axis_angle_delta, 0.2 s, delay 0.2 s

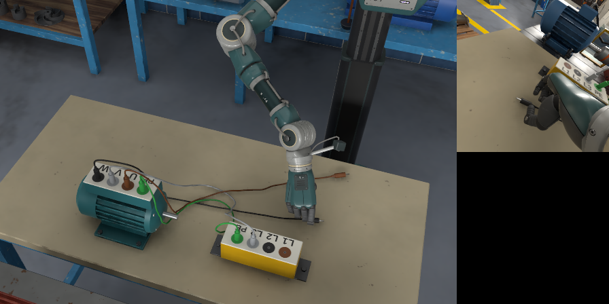R 605 -96 31, -2 22 -97, 99 11 0, 14, tips 17 26 107, 17 67 108, 6 43 74, -10 40 66, -21 39 59. Base. Camera 1426 -138 1163, -65 -15 -75, -22 97 0

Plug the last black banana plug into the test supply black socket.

position: 0.0 0.0 -1.1; rotation: -0.06 0.05 -1.00 0.2; thumb: 0.0 0.0 0.0; index: 0.0 -0.1 0.0; middle: 0.0 0.0 0.0; ring: 0.0 0.0 0.0; little: 0.0 0.0 0.0
base: 0.0 0.0 0.0
